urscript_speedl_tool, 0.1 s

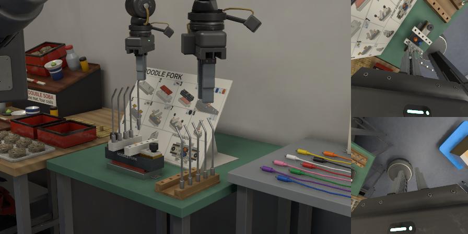R 56 197 968, -1 100 0, 17 0 -99, 28. L -102 262 1563, 0 100 0, -31 0 -95, 4. Base. Camera 549, 0 24 97, 100 0 0

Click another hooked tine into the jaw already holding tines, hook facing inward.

speedl(in_tool([0.000, 0.000, 0.000, 0.00, 0.00, 0.00]), a=5) # right
rq_move(190) # right
speedl(in_tool([-0.033, -0.002, 0.039, 0.03, 0.04, 1.08]), a=5) # left
rq_move(254) # left
set_base([0.000, 0.000, 0.00])
